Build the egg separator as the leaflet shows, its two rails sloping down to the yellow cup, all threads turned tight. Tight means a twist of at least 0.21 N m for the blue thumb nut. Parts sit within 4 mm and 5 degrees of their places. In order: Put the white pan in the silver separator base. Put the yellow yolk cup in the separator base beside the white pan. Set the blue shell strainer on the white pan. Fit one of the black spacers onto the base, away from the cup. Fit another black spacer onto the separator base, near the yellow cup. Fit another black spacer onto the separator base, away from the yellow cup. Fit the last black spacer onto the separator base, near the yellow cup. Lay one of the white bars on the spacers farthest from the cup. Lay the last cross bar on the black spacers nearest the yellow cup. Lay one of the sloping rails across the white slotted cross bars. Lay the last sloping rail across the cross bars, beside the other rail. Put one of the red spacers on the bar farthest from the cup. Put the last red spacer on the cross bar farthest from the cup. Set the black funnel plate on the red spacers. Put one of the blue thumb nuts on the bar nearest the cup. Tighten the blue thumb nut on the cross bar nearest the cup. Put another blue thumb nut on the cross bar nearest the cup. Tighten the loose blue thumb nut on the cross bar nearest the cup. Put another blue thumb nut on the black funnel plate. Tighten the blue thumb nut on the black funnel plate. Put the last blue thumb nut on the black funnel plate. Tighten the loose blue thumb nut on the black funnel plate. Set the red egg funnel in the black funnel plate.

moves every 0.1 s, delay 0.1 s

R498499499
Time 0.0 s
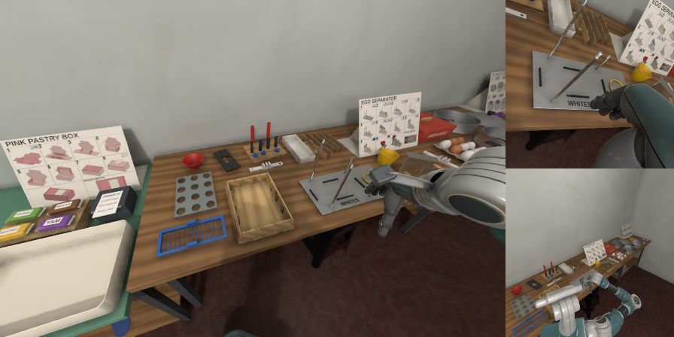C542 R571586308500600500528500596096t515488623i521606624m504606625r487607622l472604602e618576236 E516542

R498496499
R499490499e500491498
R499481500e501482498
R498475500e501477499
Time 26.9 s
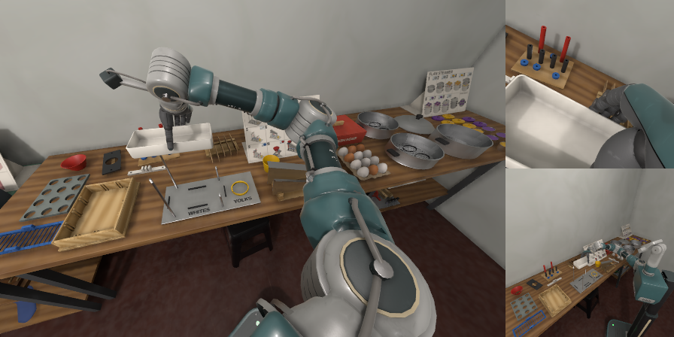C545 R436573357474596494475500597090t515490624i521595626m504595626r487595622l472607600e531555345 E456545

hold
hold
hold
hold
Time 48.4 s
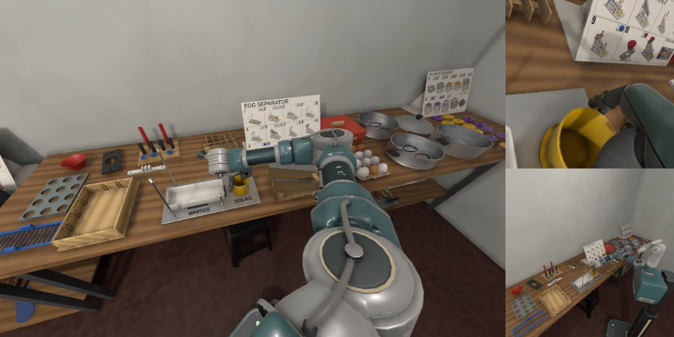C546 R482638368499600499550501587096t515487623i524606624m507606625r490540566l478539560e551572339 E456545

R500463499
R500459499
R500466498499500500500
R500481498
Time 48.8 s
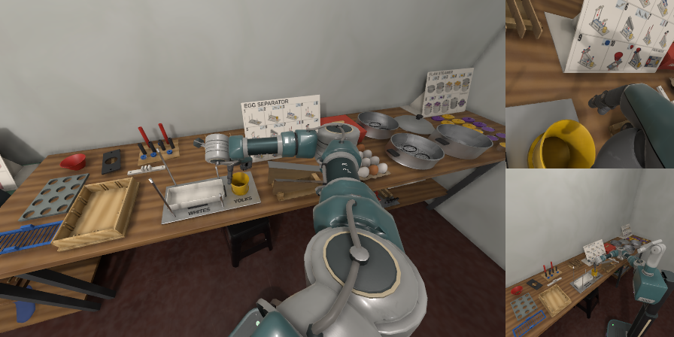C546 R482623368499600499550501587096t515487623i524606624m506606625r490540566l478539560e552568339 E456545

R500494498
hold
hold
R486485491501497501500
R472471482501493502500
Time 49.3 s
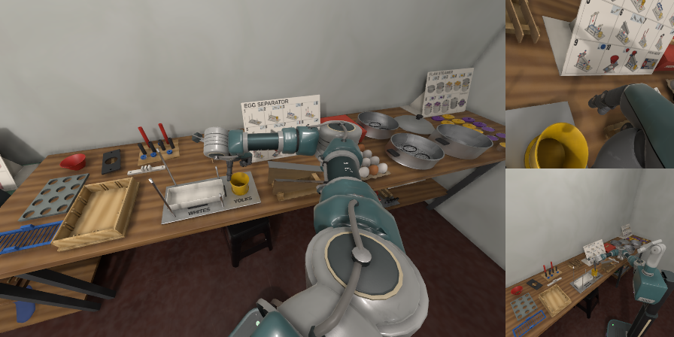C546 R482621368499600498550502587096t515487623i524606624m506606625r490540566l478539560e552567339 E456545

R463462477500491502500
R464463477500491502500e475485508
R464462478500491503500e473476507
R465462478500492503500
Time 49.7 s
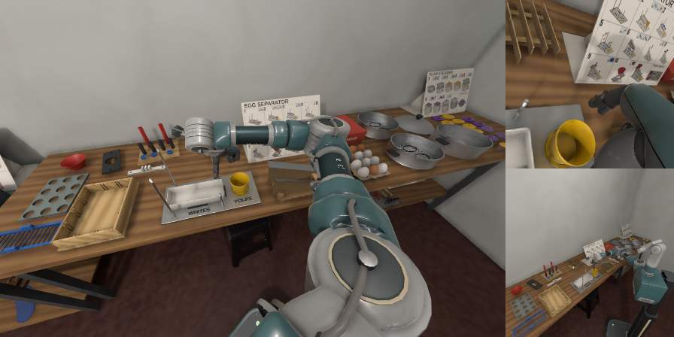C545 R470608361497600499540503591096t515487623i524606624m506606625r490540566l478539560e544563342 E456545

R465462478500492502500
R465463478500491502500
R464462478500491502500
R464464477500491503500e479428493
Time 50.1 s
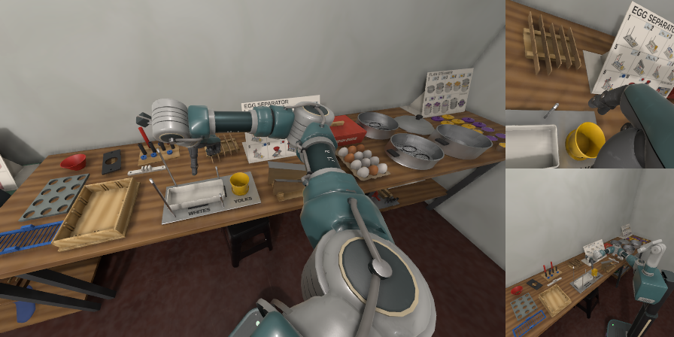C546 R455593352493600499529503596096t515487623i524606624m506606625r490540566l478539560e531556344 E456545

R462468476501491503500e479421489
R460469474501491504500e476429485
R456476471500490503500e469459487
R455487472500489503500e468483491
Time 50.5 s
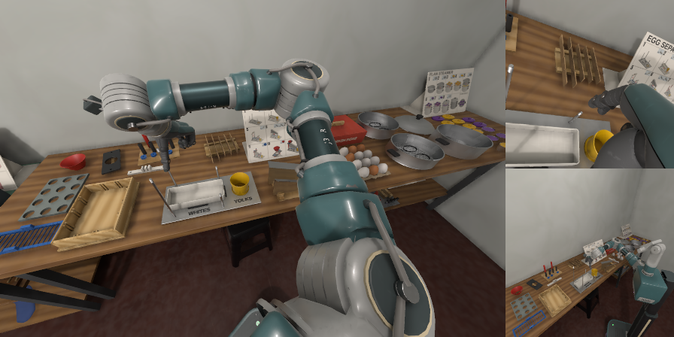C545 R440580343490599498516503599096t515487623i524606624m506606625r490540566l478539560e520532341 E456545

R453493473500488503500e465491491
R453497472500488504500
R453499471500488504500
R453500471501489504500
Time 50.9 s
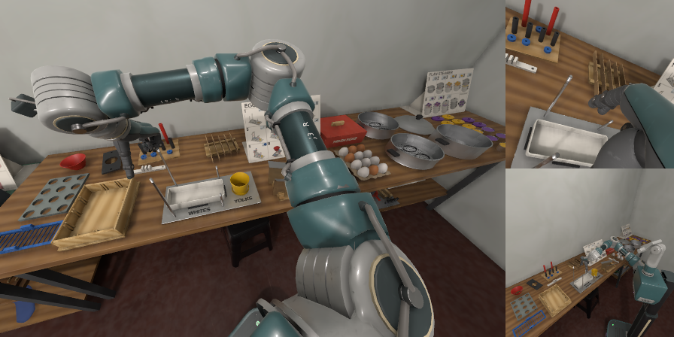C545 R421577332487599496500504600096t515488623i524606624m506606625r490540566l478539560e506527337 E456545

R453500471501489503500
R453499471501489503500
R453500471500488504500
R454500471500488504500
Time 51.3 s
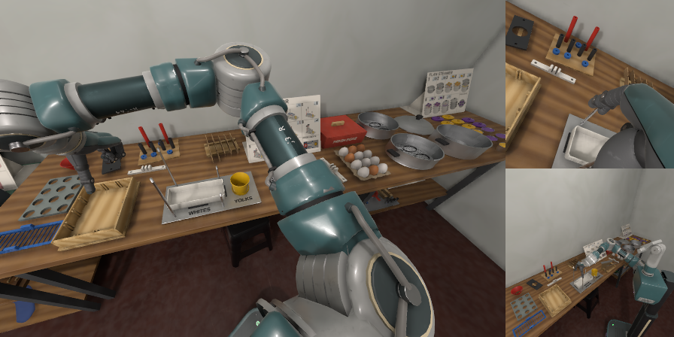C545 R402577321484599494484503599096t515488623i524606624m506606625r490540566l478539560e491527331 E456545

R454499471500488504500e466511483
R453499471501489504500
R453500472501489504500
R453500471501488504500
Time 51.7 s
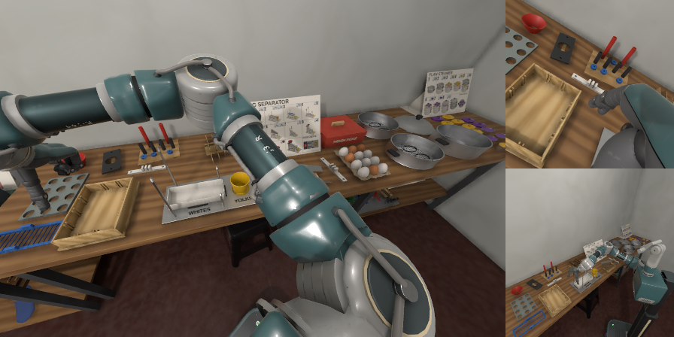C545 R383576310481598491468502595096t515488623i524606624m506606625r490540566l478539560e477530324 E456545

R454500471500488503500
R457499473500489503500
R472499483500493503500
R489500493
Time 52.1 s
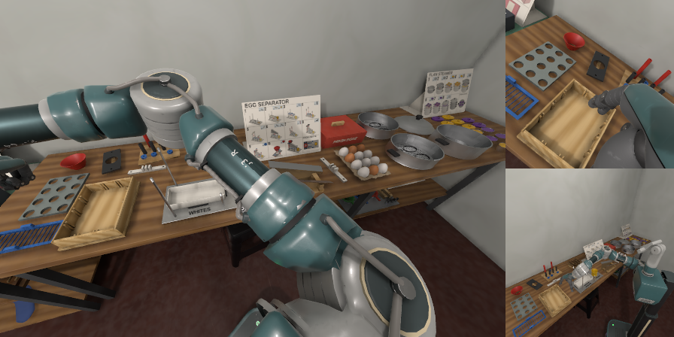C545 R365576299479597488453501588096t515488623i524606624m506606625r490540566l478539560e465533314 E456545

hold
R502499500
hold
B501502499
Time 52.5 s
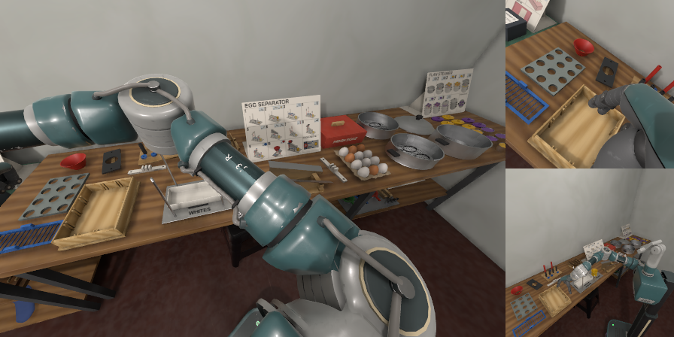C545 R362577297477597487451500587096t515488623i524606624m506606625r490540566l478539560e463533312 E456545

B504508497
B508517493
B513528488
B518537484
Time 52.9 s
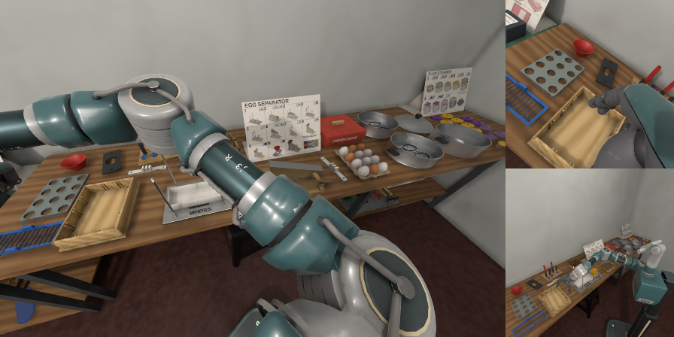C545 R361576297477596487451500587096t515488623i524606624m506606625r490540566l478539560e462533312 E456545

B522545481
B526551479
B528557476
B530561474
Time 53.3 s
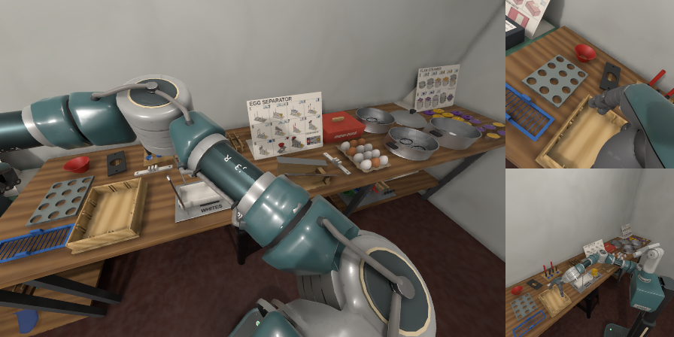C545 R361577297477597487451500587096t515488623i524606624m506606625r490540566l478539560e462533312 E456545

B532564473
B533565473
B533565472
B532563472
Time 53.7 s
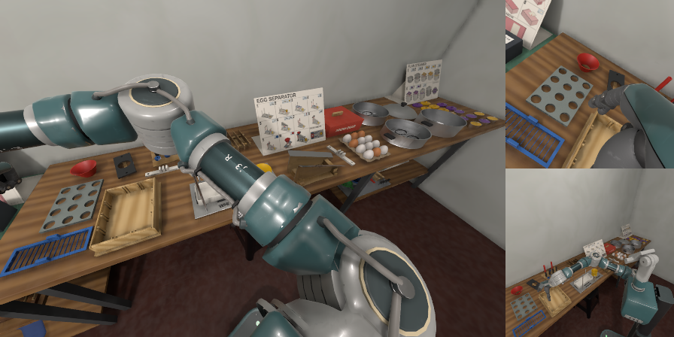C545 R362576297477597487451500587096t515488623i524606624m506606625r490540566l478539560e463533312 E456545

B531561474
B529557476
B526552478
B522545481
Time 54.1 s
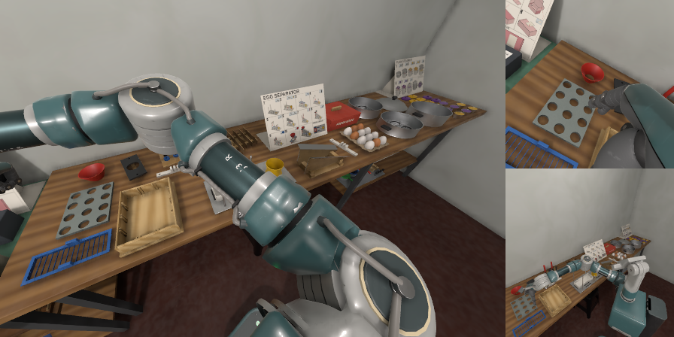C545 R362577297477597487451500587096t515488623i524606624m506606625r490540566l478539560e464533312 E456545

B518537484
B514528488
B509519491
B504509496
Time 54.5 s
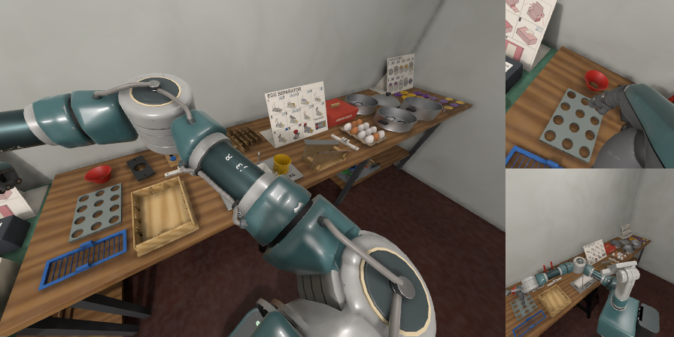C545 R362577297477597487451500587096t515488623i524606624m506606625r490540566l478539560e464533313 E456545

hold
hold
hold
hold
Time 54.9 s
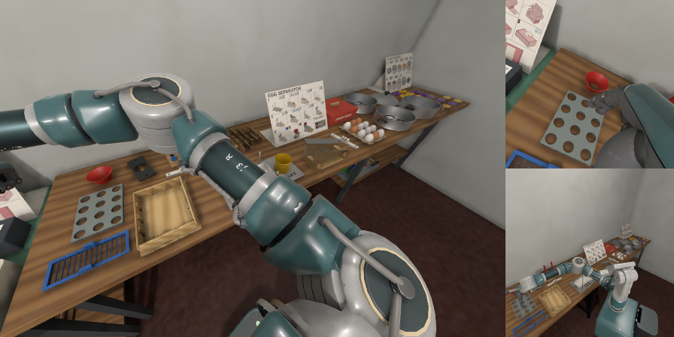C545 R362576297477597487451500587096t515488623i524606624m506606625r490540566l478539560e464533312 E456545

hold
hold
hold
hold
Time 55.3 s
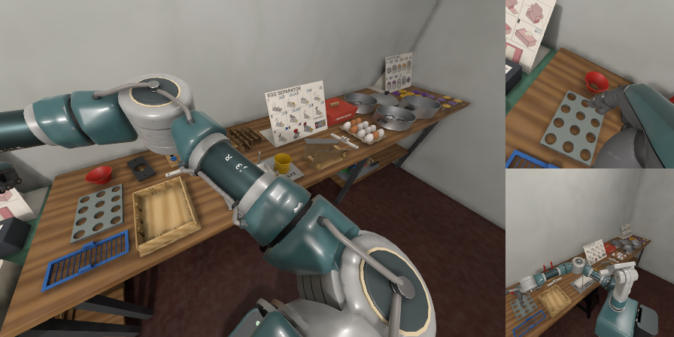C545 R362577297477597487451500587096t515488623i524606624m506606625r490540566l478539560e463533312 E456545

E504500
E521500
E550500
E586500
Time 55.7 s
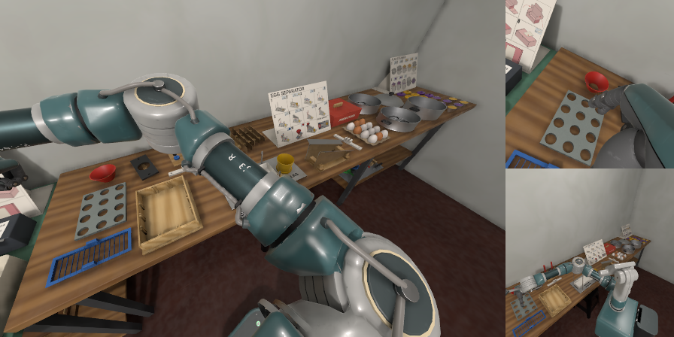C545 R364576302477597488454500589096t515488623i524606624m506606625r490540566l478539560e466533313 E458545

E617500
E639500
E647500
E642500
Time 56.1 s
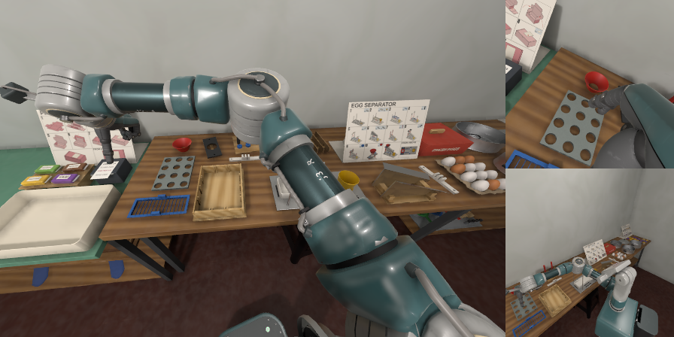C545 R410576354474597500499500600096t515488623i524606624m506606625r490540566l478539560e507533319 E485545

E622500
E591500
hold
hold
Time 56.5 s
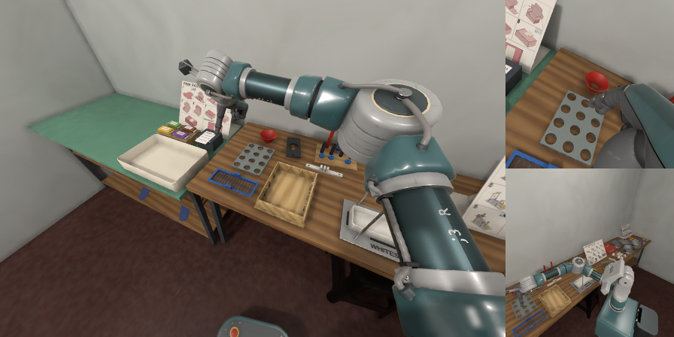C545 R479576381477597512546500589096t515488623i524606624m506606625r490540566l478539560e548533304 E513545

hold
hold
hold
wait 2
R499523499
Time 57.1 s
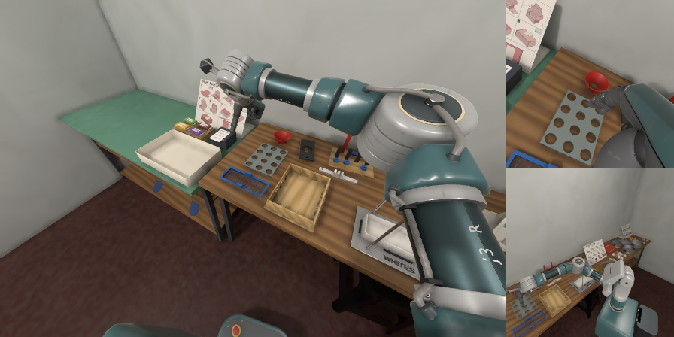C545 R488576381478597513551500586096t515488623i524606624m506606625r490540566l478539560e552533301 E516545

R499546500e503532507
R500561500e504543508
R499559500e503546506
R499558499e501546504
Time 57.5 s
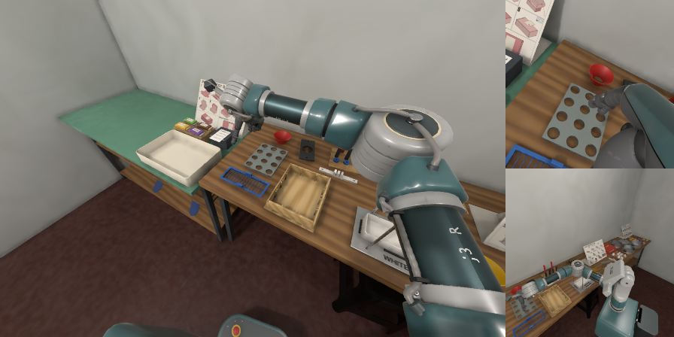C545 R488591382477597513551500586096t515488623i524606624m506606625r490540566l478539560e553543303 E516545

R499558499
R499558499500500499500e497545499
R499556499e495543498
R499550499
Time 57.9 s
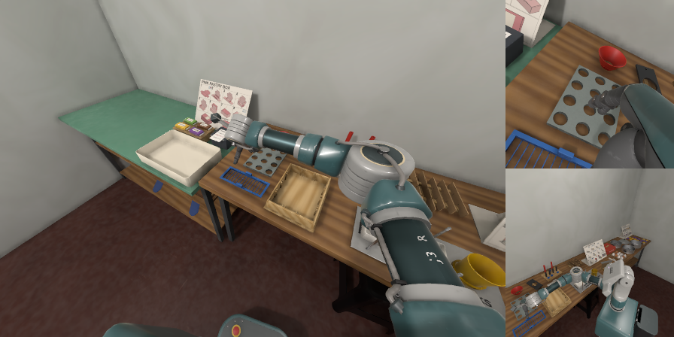C545 R487615382478597513551500586096t515488623i524606624m506606625r490540566l478539560e553560304 E516545

R500542500
R499533500
R499526499
R499514499
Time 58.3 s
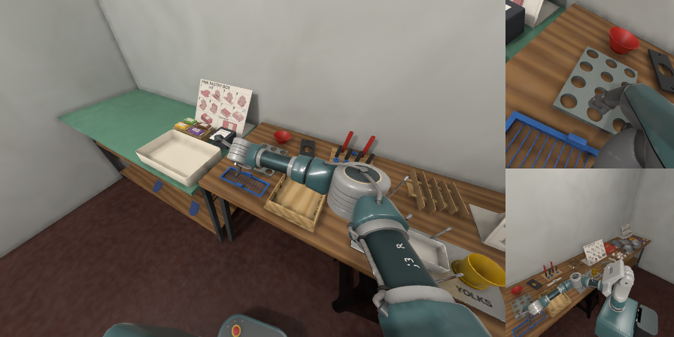C545 R487632382478597513551500586096t515488623i524606624m506606625r490540566l478539560e550571303 E516545

hold
hold
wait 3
R501499499
hold
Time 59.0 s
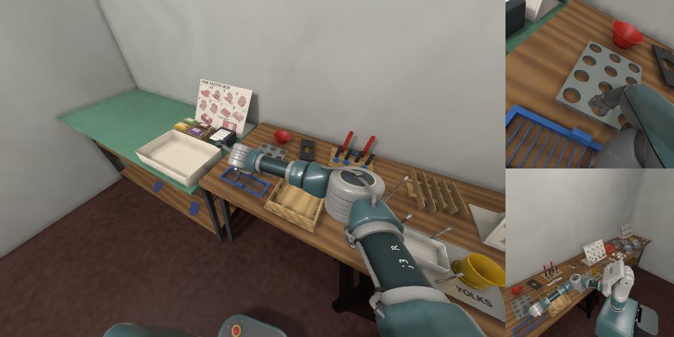C545 R487636382478597513551500586096t515487623i524606624m506606625r490540566l478539560e550573303 E516545

hold
hold
R496509495500499500500
R493517492e495518495
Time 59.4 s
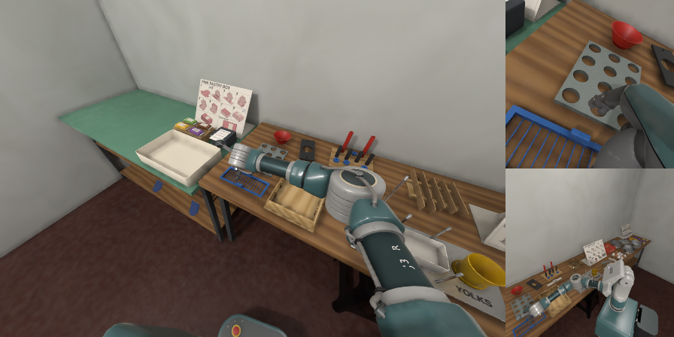C545 R487636382478597513551500586096t515488623i524606624m506606625r490540566l478539560e550573303 E516545

R493521493e493521494
R497518497
R499516499
R500513499
